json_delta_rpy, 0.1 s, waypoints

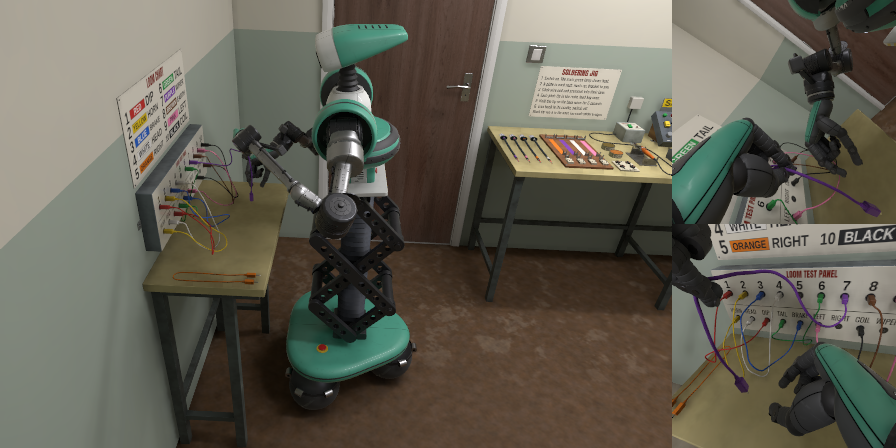R 322 92 976, 1 66 -75, 100 -1 1, 10, tips 15 29 124, 16 65 125, 6 44 74, -10 40 66, -22 39 60. L 341 157 1104, 31 -40 -86, 4 91 -41, 0, tips 10 -48 122, 20 -46 124, 7 -45 63, -10 -43 56, -22 -42 51. Base. Camera 35 1625 1768, 1 -85 -52, -100 -3 4

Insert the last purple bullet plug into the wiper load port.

{"right": {"position": {"x": 9.5, "y": 13.4, "z": -1.1}, "rotation": {"roll": -2.6, "pitch": -0.1, "yaw": 8.3}, "grip": 0.12, "thumb": {"thumb_x": 0.2, "thumb_y": -0.6, "thumb_z": 0.0}, "index": {"index_x": -0.1, "index_y": -0.3, "index_z": 0.0}, "middle": {"middle_x": -0.1, "middle_y": 0.1, "middle_z": 0.2}, "ring": {"ring_x": 0.0, "ring_y": 0.1, "ring_z": -1.0}, "little": {"little_x": 0.1, "little_y": 0.0, "little_z": 0.1}}, "left": {"position": {"x": 0.2, "y": -0.5, "z": 0.3}, "thumb": {"thumb_x": 6.8, "thumb_y": -11.5, "thumb_z": -5.0}, "index": {"index_x": -0.4, "index_y": 12.2, "index_z": -6.0}, "middle": {"middle_x": 0.0, "middle_y": 0.9, "middle_z": 1.3}, "ring": {"ring_x": -0.1, "ring_y": -0.1, "ring_z": 0.1}, "little": {"little_x": 0.4, "little_y": 0.0, "little_z": 0.0}}, "base": {"forward": 0.1, "left": 0.1, "turn_left": 0.0}}
